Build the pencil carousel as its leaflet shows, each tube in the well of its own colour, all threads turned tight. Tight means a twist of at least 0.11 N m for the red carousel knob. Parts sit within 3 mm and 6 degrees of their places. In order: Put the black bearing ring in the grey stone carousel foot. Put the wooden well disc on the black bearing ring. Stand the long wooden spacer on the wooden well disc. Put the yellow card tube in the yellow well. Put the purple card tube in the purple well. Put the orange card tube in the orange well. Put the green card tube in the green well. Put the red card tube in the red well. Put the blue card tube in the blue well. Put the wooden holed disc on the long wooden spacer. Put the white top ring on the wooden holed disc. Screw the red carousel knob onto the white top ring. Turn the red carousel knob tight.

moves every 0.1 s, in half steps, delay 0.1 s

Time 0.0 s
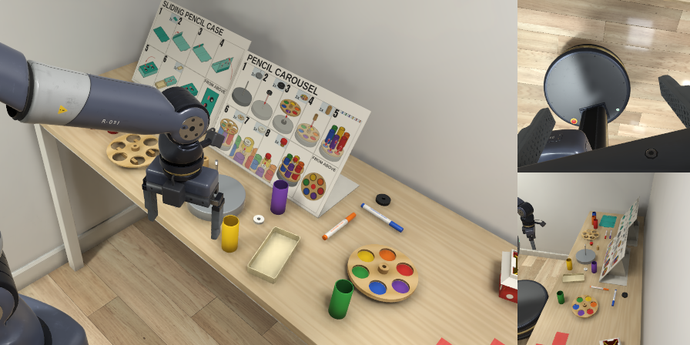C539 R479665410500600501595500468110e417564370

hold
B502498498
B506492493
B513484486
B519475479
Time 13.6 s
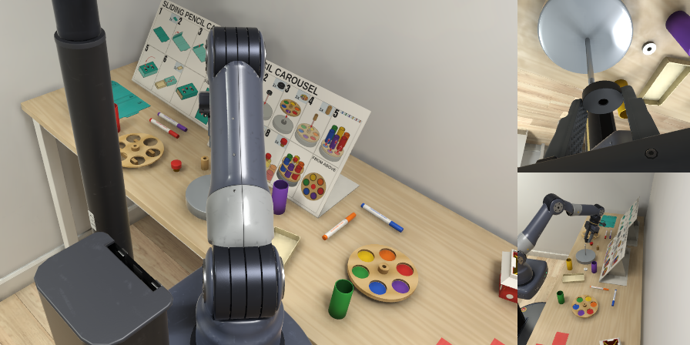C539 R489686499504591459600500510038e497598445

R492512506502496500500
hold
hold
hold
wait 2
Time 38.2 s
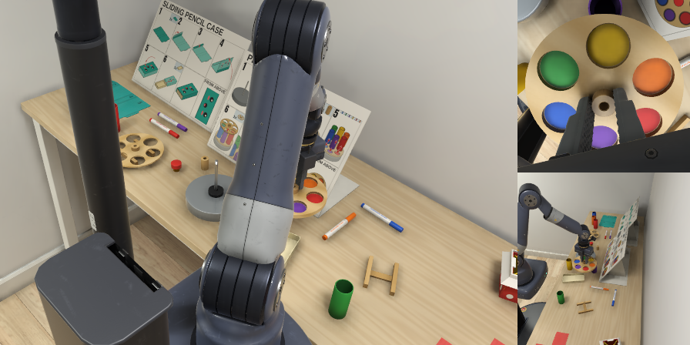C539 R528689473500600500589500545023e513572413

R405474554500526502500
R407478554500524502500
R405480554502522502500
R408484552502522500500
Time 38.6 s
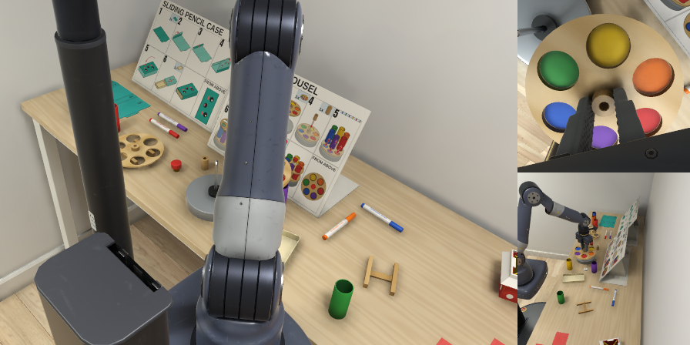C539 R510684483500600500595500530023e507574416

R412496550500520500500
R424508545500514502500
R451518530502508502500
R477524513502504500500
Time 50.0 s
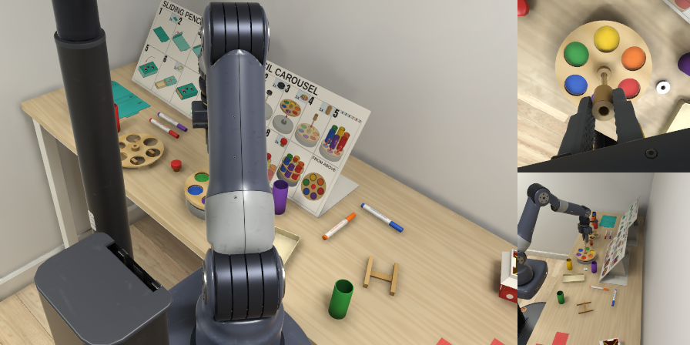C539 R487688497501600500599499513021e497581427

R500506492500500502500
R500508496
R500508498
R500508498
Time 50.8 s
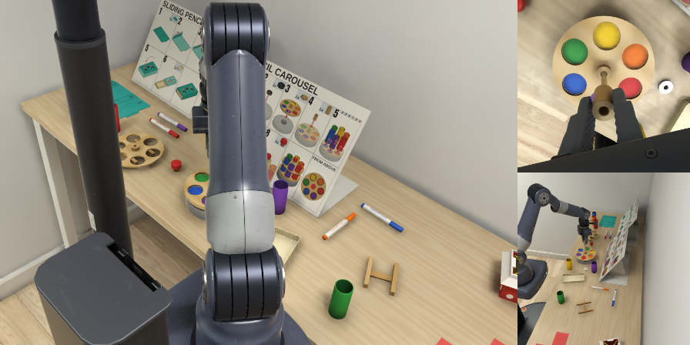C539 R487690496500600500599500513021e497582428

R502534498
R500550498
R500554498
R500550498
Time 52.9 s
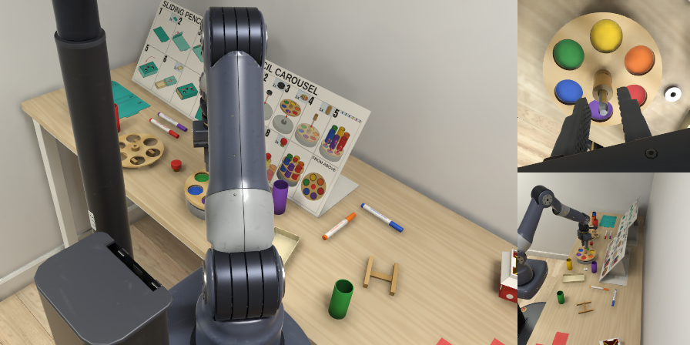C539 R488697494501600500599499514030e496585432

R521440429
R524468411
R526492403500500500531
R528510401
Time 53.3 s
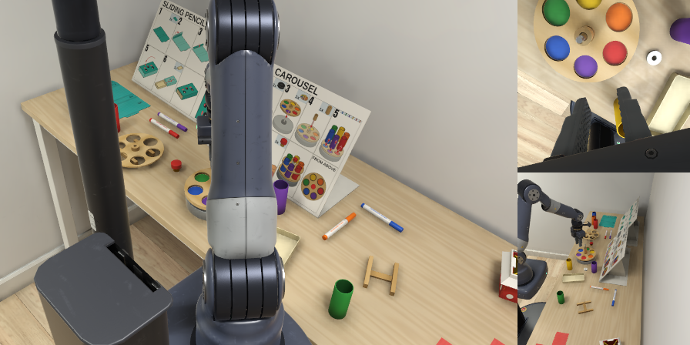C539 R492687478500600501599499514030e499574416

R528522405
R524536417
R519546437
R512544460498500502500
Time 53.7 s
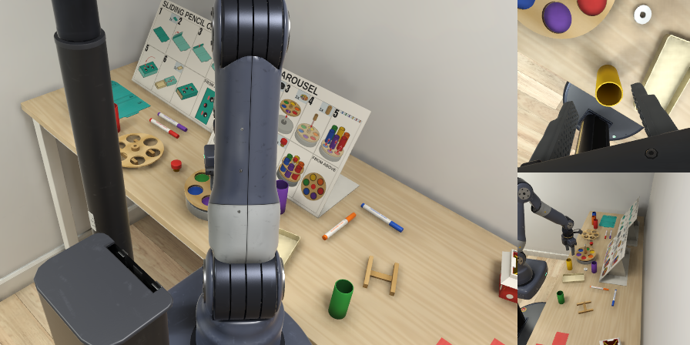C539 R498693460500600501599499514061e502569406

R505532482
R502518494
hold
hold
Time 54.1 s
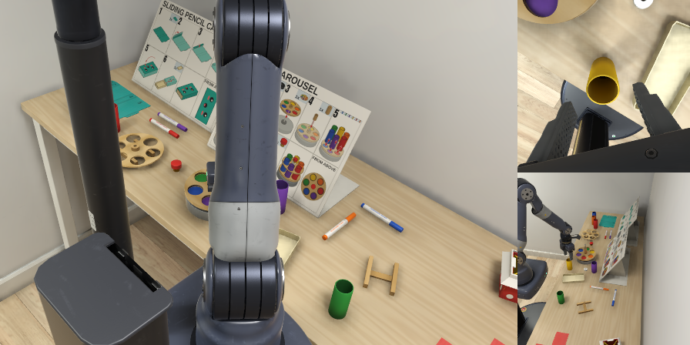C539 R499699456500600500599500514061e502570409

hold
R500516498
R498532500
R498544500
R500546498
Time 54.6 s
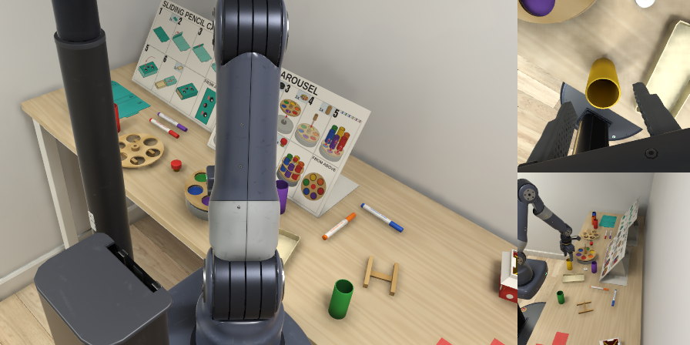C539 R499703456500600500599500514061e502572412

R500540498
R500532498
R500516498
R502504498
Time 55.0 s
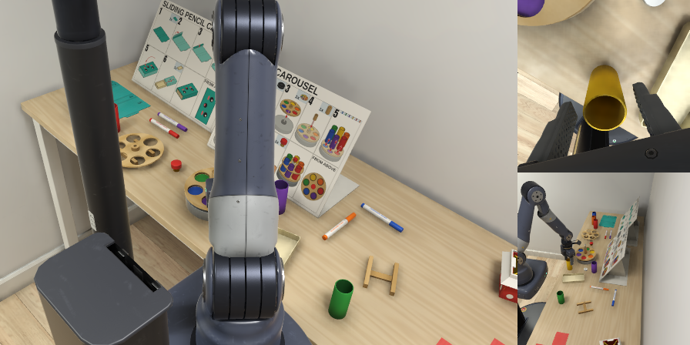C539 R498712456500600500599500514061e501576420

hold
R502498498500500500475
hold
R500500498
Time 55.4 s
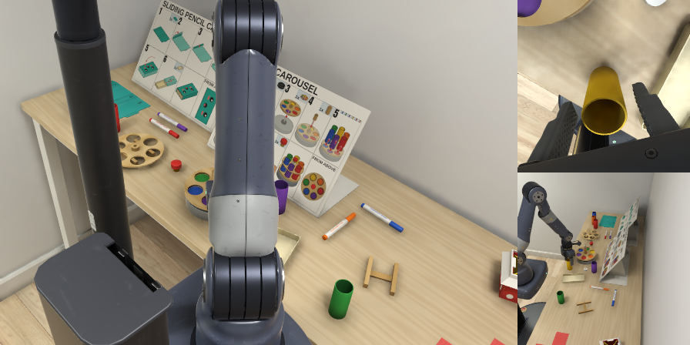C539 R498712456500600500599500514056e501577421

R500500498
hold
hold
R500498498500500500497
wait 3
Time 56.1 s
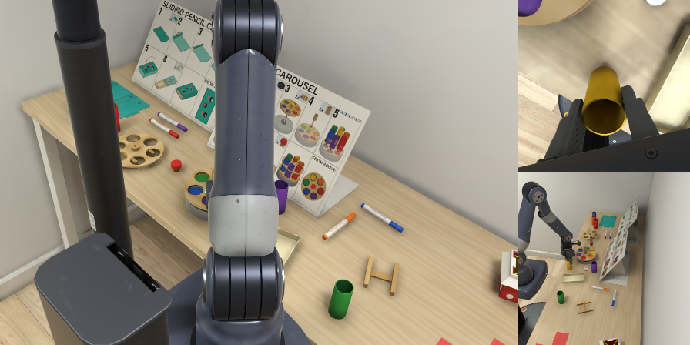C539 R498712456500600500599500514038e501576421

R502500498
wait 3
R502480500
R506458502
R521438519
R540432540
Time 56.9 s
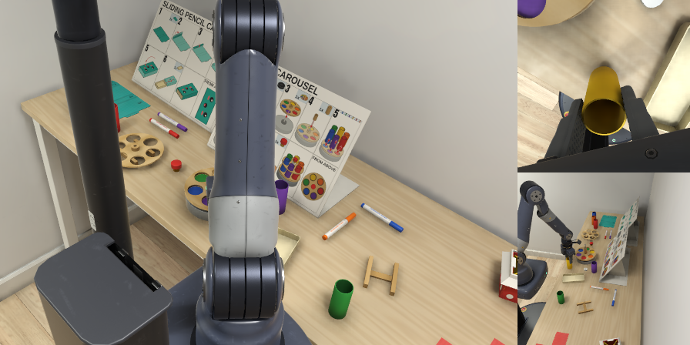C539 R499708457500600500599500514038e502574417

R553438560
R559452573
R552464586
R538472596
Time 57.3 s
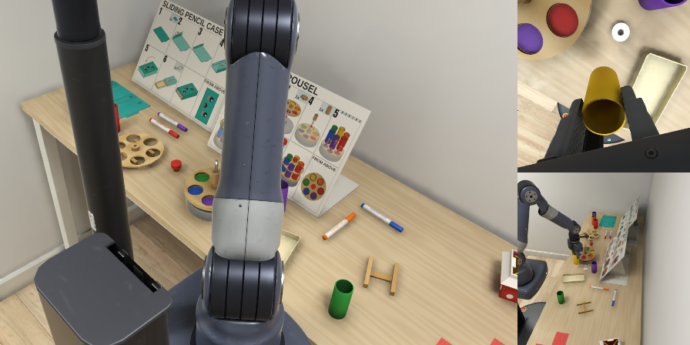C539 R509695469500600500599500514038e507572414

R512480599500500498500
R483484599
R454488592
R434494581
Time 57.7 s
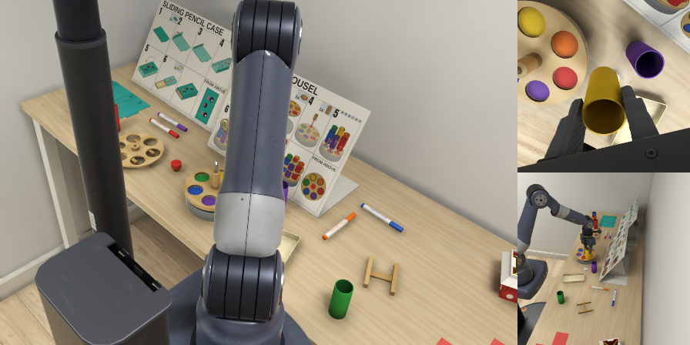C539 R512690490500600499599500514038e508579424

R421500566
R420506552
R438514535
R461524520
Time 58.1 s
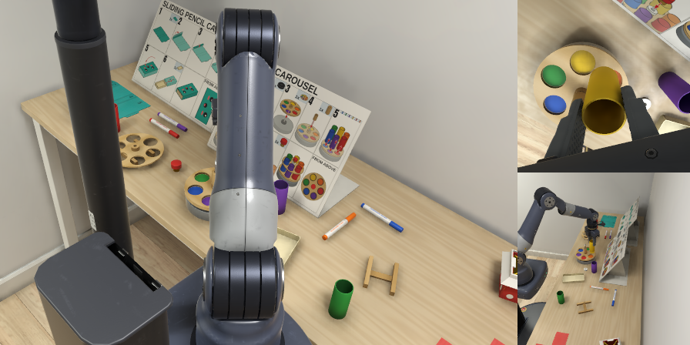C539 R496690506501600499599500514038e500587434

R482530507
R496530500
R500520498
hold
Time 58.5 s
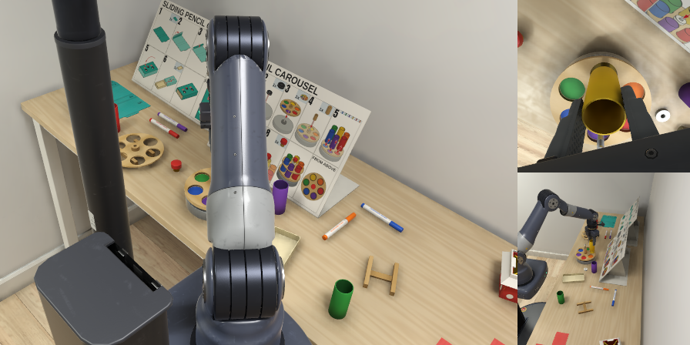C539 R491697509500600499599500514038e498591439

hold
hold
R502500496
R502504496
R500508498
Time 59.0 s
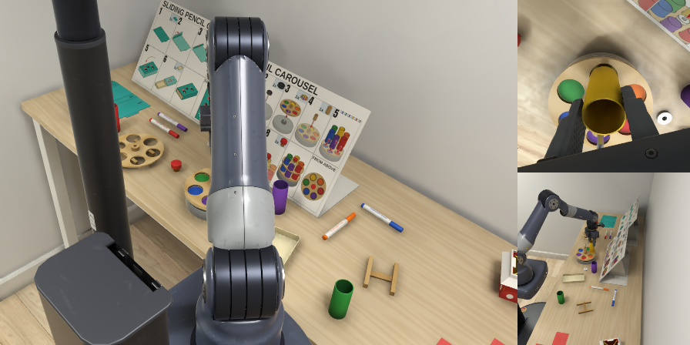C539 R491698509500600499599500514038e498591439

R500510498
R500510498
R502510496
R500508498
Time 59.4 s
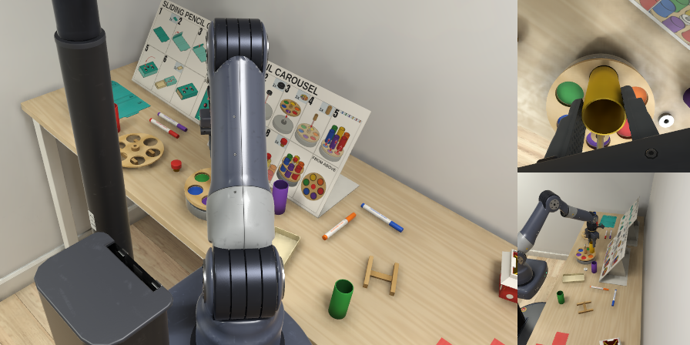C539 R491701509500600499599500514038e498592440

R500502498
hold
hold
R500498498500500500509
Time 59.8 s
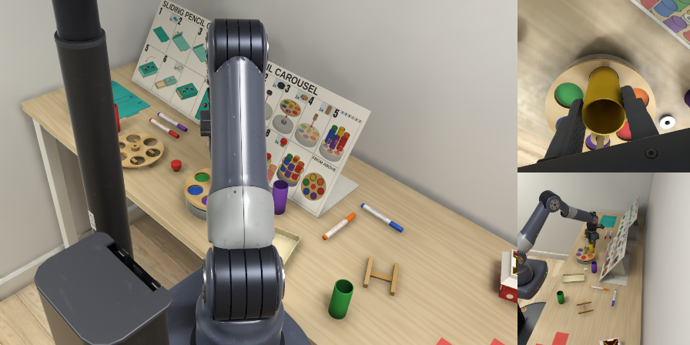C539 R491701509500600499599500514038e498593440

hold
hold
hold
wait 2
R502480498
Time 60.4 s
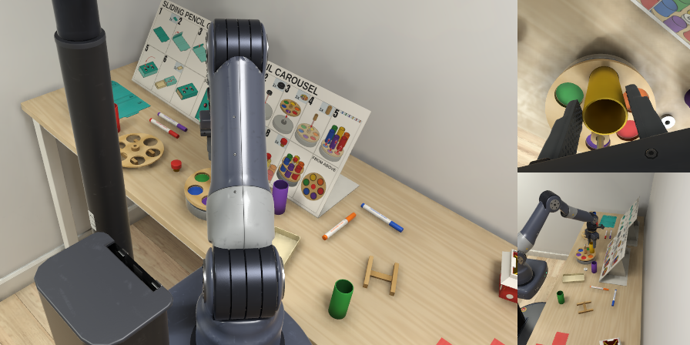C539 R491701509500600499599500514047e498593440

R506458496
R521440489
R539440478
R566462465
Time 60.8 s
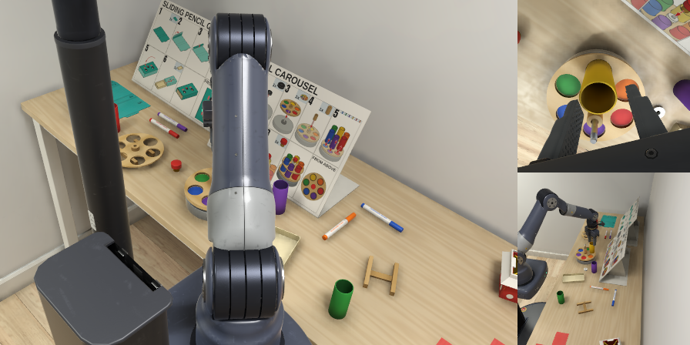C539 R494692507500600500599500514047e499589437

R586492456
R596518452
R594530452500500500514
R590534454
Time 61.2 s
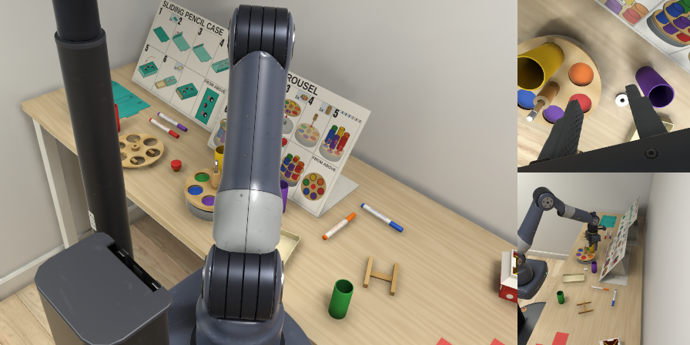C539 R512692498500600500599500514047e507583430

R580530460
R557524469
R537518478
R519508489
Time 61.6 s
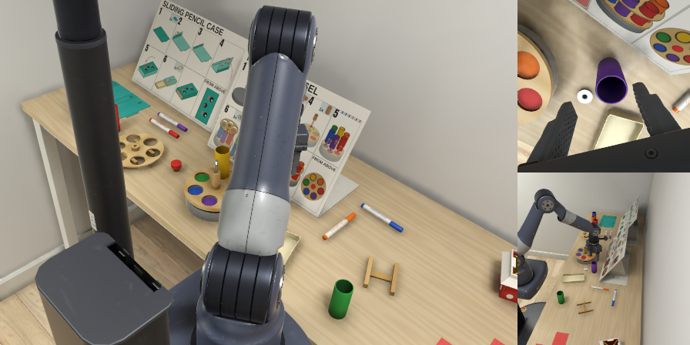C539 R527698491500600500599500514061e515583429

hold
hold
hold
R500514500502500500500
R500532500
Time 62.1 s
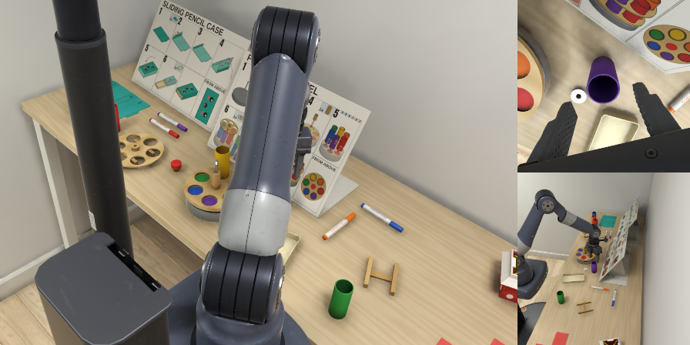C539 R529699490500600500599500514061e516583429

R500544498
R500546498
R500542498
R500532498
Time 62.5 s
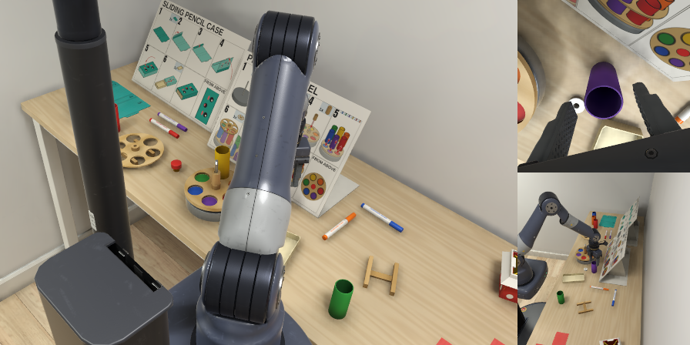C539 R529708490500600500599500514061e517587433

R500516498
hold
hold
R500498496500500500475
hold
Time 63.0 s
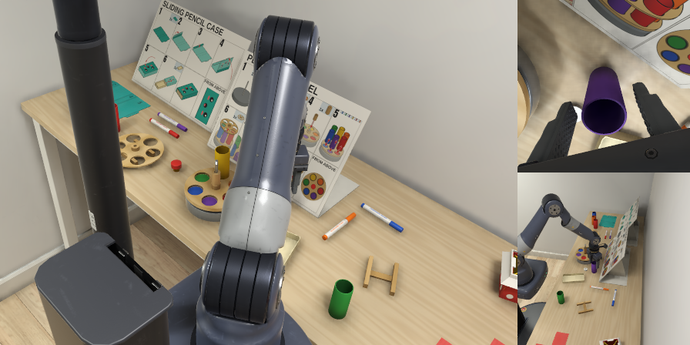C539 R529712491500600500599500514061e517589436

hold
hold
hold
hold
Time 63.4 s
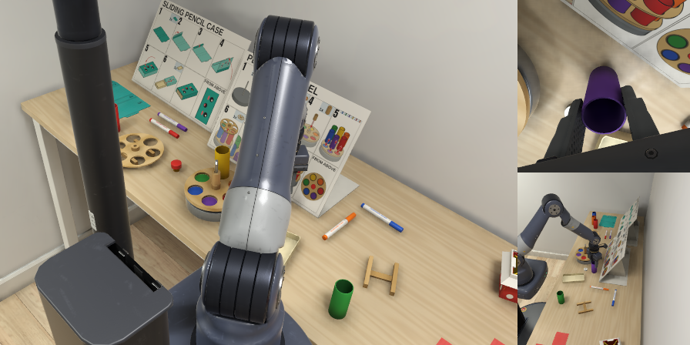C539 R529712490500600500599500514038e517589436

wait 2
R500482498
R496464494
R483446479
R466438462
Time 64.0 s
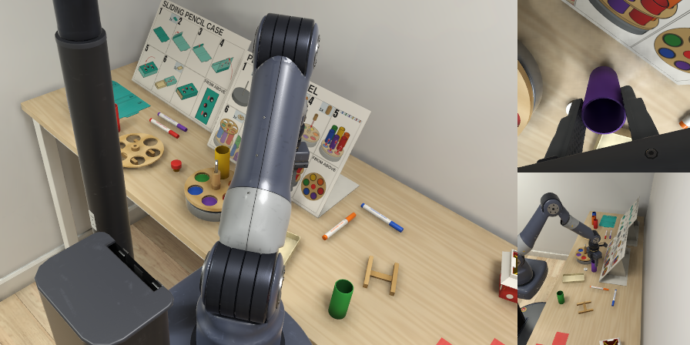C539 R528709490500600500599500514037e517587434

R446440450
R432452445
R420462454
R411468468
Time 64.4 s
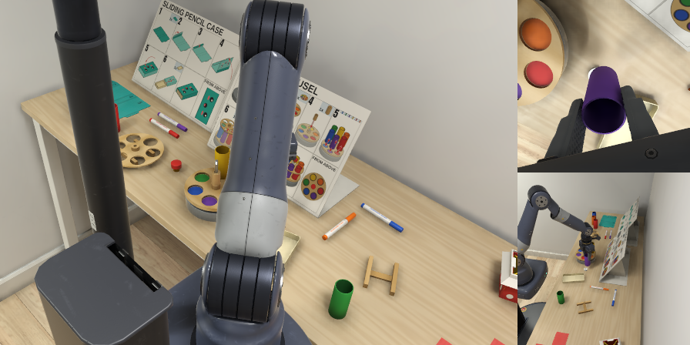C539 R517697481500600500599499514037e510577422

R404474488
R404478504
R411486520
R423496529500500500500
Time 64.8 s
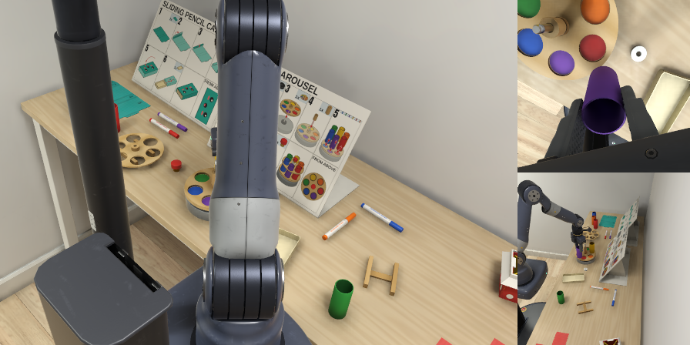C539 R497691478501600500599499514037e501574416

R447512524
R471524515
R490530506
R498530502
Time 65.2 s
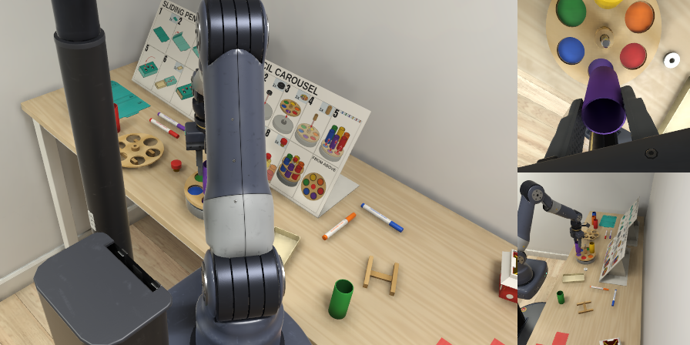C539 R484694483501600500599499514037e495578422

R502518498
hold
hold
hold
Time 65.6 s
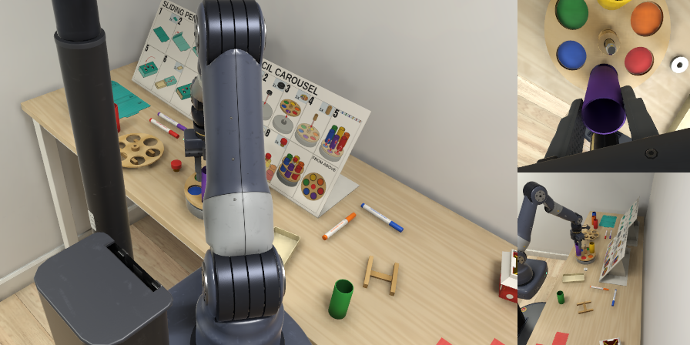C539 R484697483501600500599499514037e495579424

R500500498
R502504498
R502508498
R502508498
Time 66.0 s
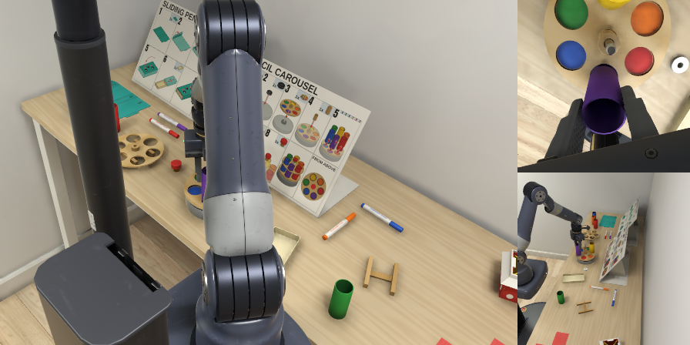C539 R484698483501600500599499514037e495579424

R502506498
R502508498
R500508498
R500508498
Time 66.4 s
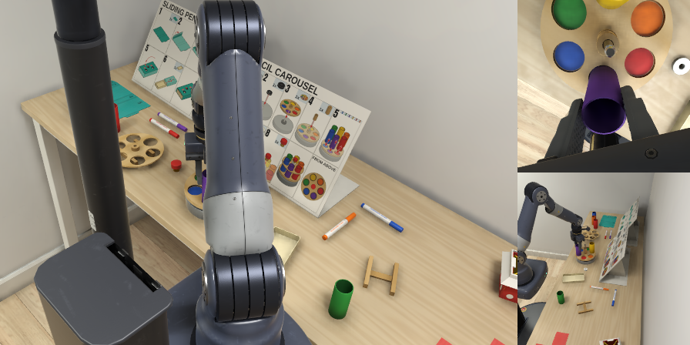C539 R485700483501600500599499514037e495580425

hold
hold
hold
R500500498498500502509
hold
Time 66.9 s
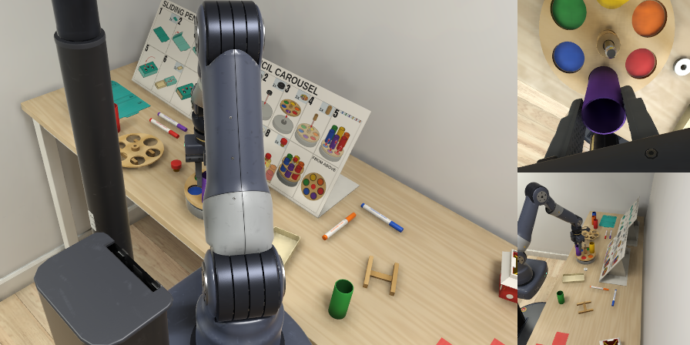C539 R485701483501600500599499514037e495580426

R502500498500500500500
R500498498
hold
hold
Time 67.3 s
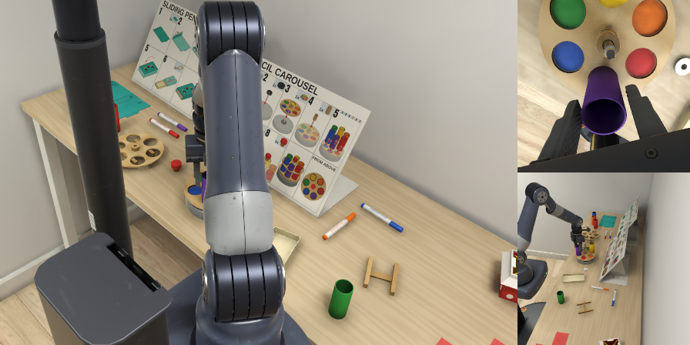C539 R485701483500600499599500514046e495580426

hold
R502476500500498500500
R500450502500492500500
R496428506500480500500
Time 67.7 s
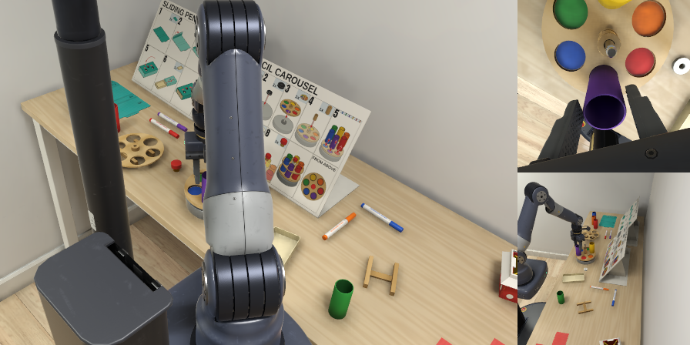C539 R484698483500600499599500515046e495580425

R491420512500470500514
R491430516500474500500
R495454512500484500500
R498476506500492500500
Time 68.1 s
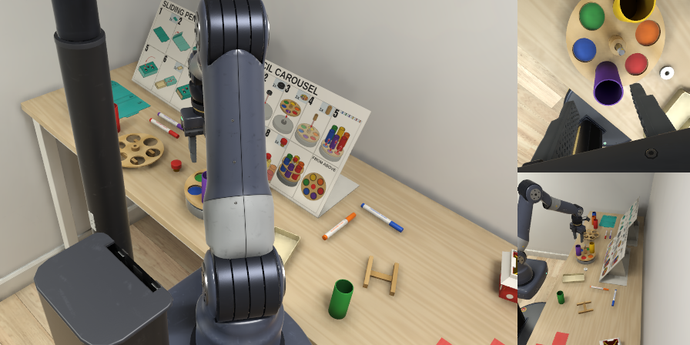C539 R483683486500600500595500533059e496575418

hold
hold
hold
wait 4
B500504500
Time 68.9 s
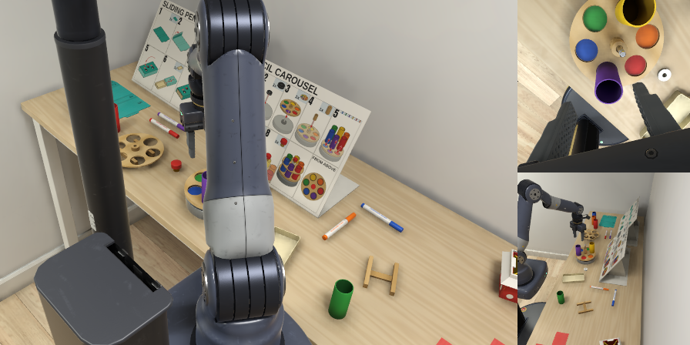C539 R482681486500600500594500535060e496575417

B500512500
B500521500
B500529500
B500536500
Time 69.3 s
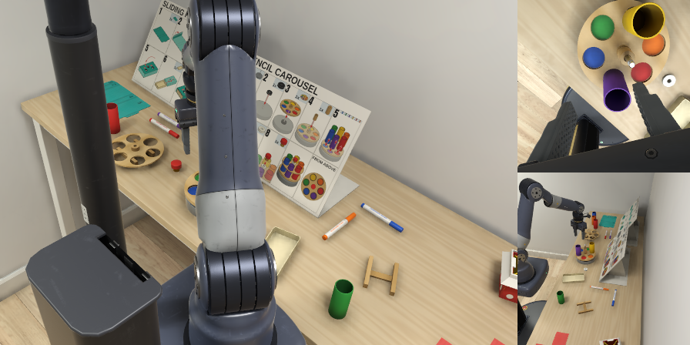C539 R478681491500600500594500535060e492575421

B500544499
B500550499
B500555500
B500560500
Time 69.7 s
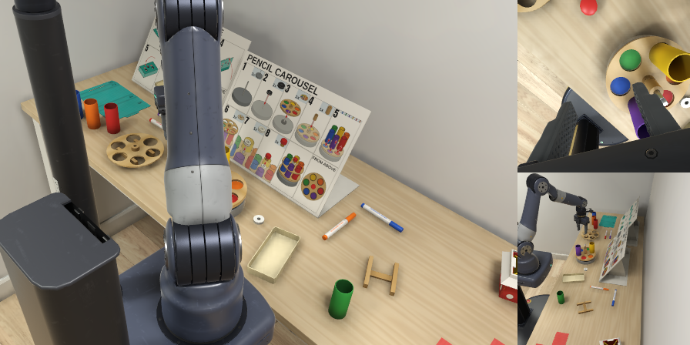C539 R464681505500600500594500534060e479575434

B500564499
B500568499
B500570500
B500571500
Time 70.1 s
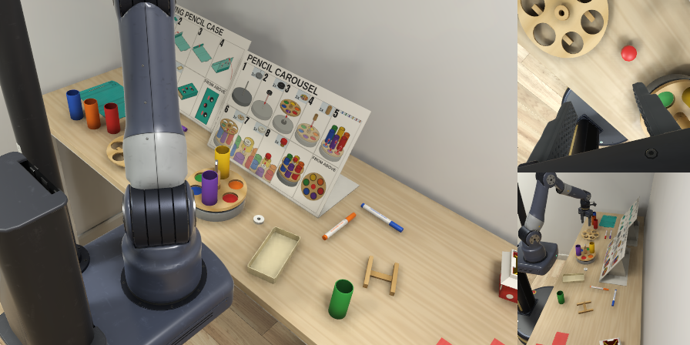C539 R443681524500600500594500534060e459575453

B500571499
B500569499
B500567500
B499564500
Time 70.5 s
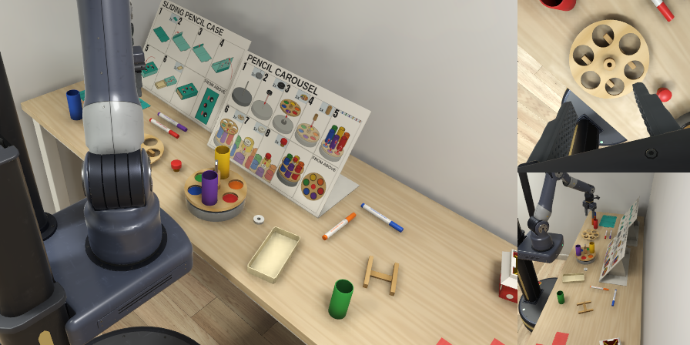C539 R422681545500600500594500534060e437575474

B499560500
B500555499
B501548499
B500542500
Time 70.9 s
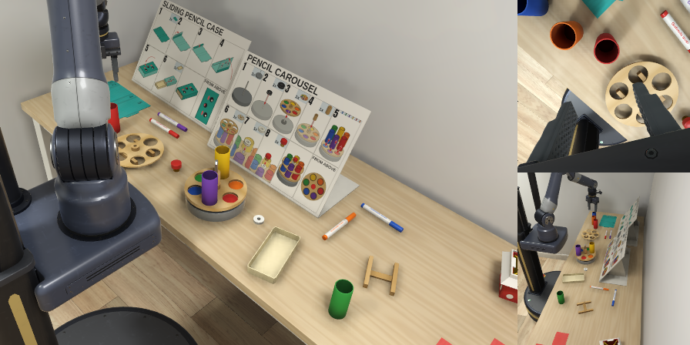C539 R403681563500600500594500534060e418575492

B500535500
B500527500
B500519500
B500510500
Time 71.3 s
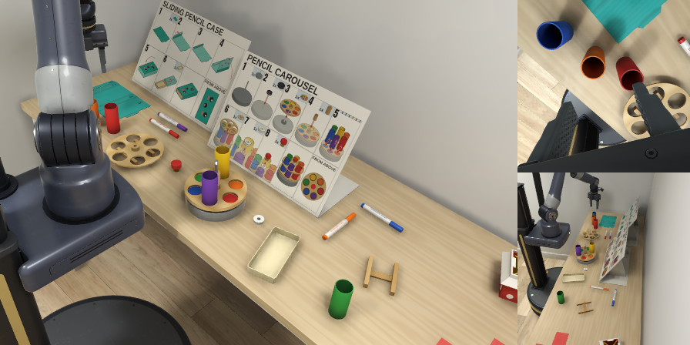C539 R393681573500600500594500534060e407575503

hold
hold
hold
hold
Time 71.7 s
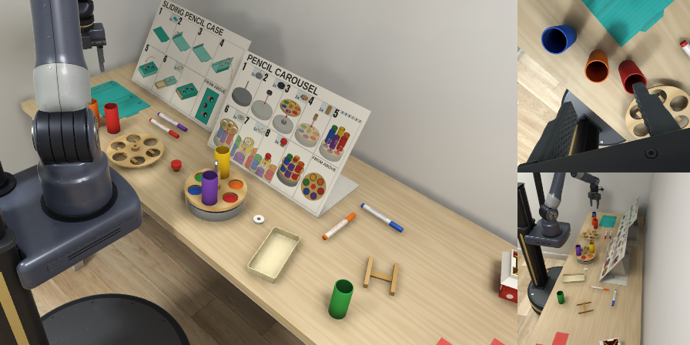C539 R392681574500600500594500534060e405575505

R498512498500494500500
R496526498500488500500
R492542498500480500500
R492550498500474500500
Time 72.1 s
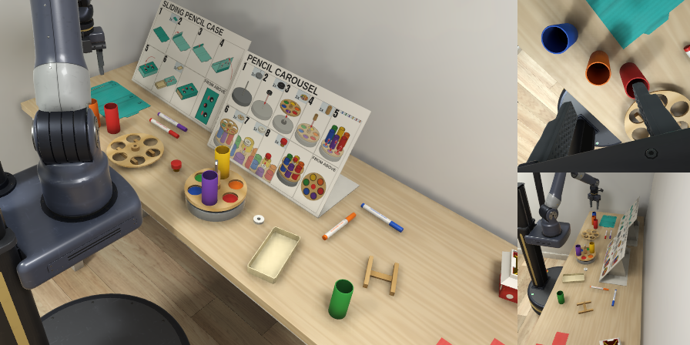C539 R391685574500600500592500540060e405576506

R492552496500472500500
R494548498500474502500
R498538498500482502500
R500528498502488500500
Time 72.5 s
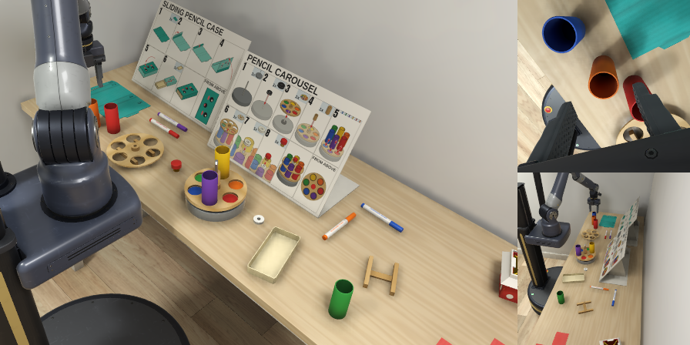C539 R390696574500600499582500557060e403580512

R500514498502494500500
hold
hold
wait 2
R500516498
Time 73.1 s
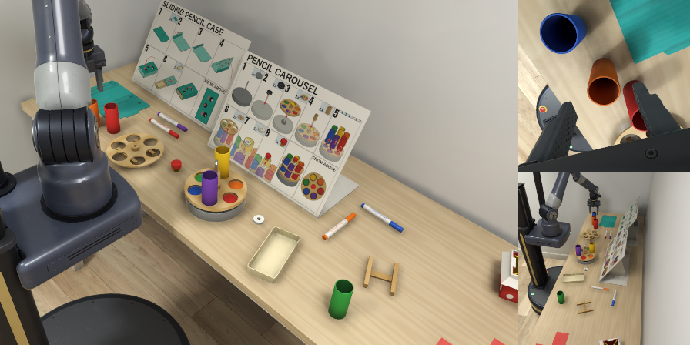C539 R390699573500600500580500560060e402581514

R500532496
R500544496
R502546498
R502542496
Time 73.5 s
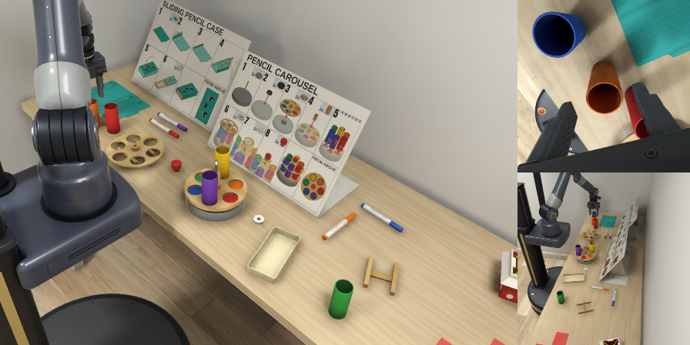C539 R390705573500600500580500560060e401584517

R500530496
R500516498
hold
hold
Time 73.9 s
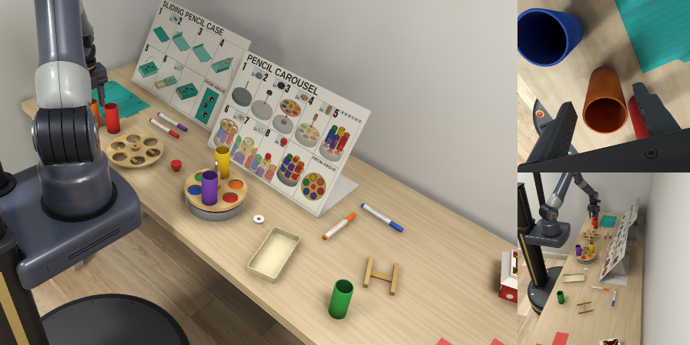C539 R390712573500600500580500560060e401587521

R500498498500500500475
hold
hold
hold
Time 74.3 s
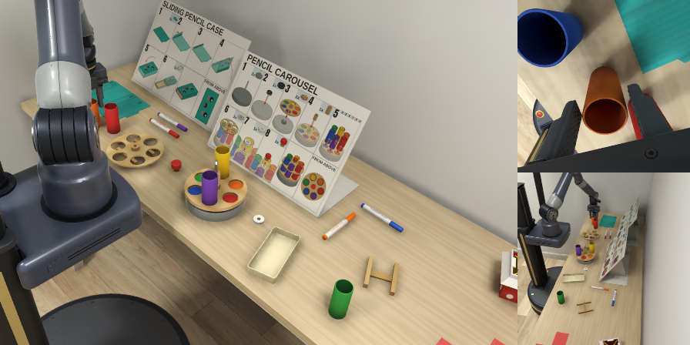C539 R390712573500600500580500560042e401587521

hold
hold
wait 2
R502478498
R502454498500502500500
